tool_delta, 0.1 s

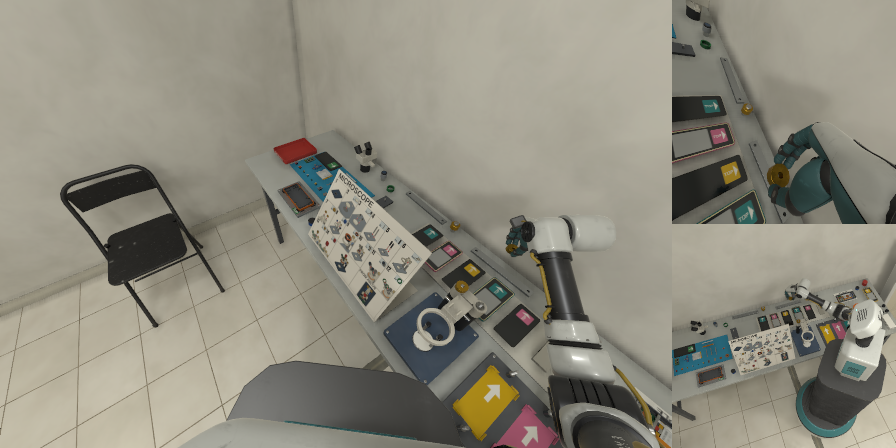R 506 574 406, -1 100 1, 34 -1 94, 25, tips 15 24 125, 24 63 125, 7 66 125, -10 42 59, -22 41 53. Base. Camera 783, 0 76 65, 100 0 0

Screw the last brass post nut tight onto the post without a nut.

R539524483499501488486t501507498i499496499m500497499r500500500l500500500 B500500500
